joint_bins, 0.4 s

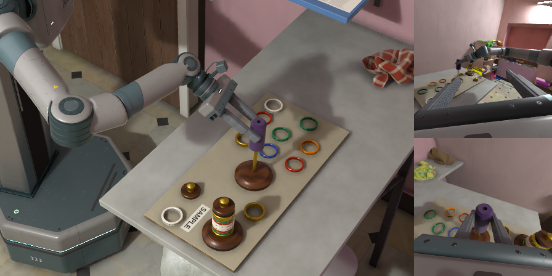R joints 85 45 -91 106 -149 70 80, 801 -269 198, 82 -10 -57, -12 -99 0, 42. L joints 69 75 -76 127 -14 26 -67, 498 148 318, 21 -98 -7, -92 -22 32, 128. Torso joints 682. Camera 988 -1554 1510, -17 67 -72, 97 26 1

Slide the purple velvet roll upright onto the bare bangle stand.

117 127 125 125 113 123 136 74 127 128 128 128 128 128 126 255 130
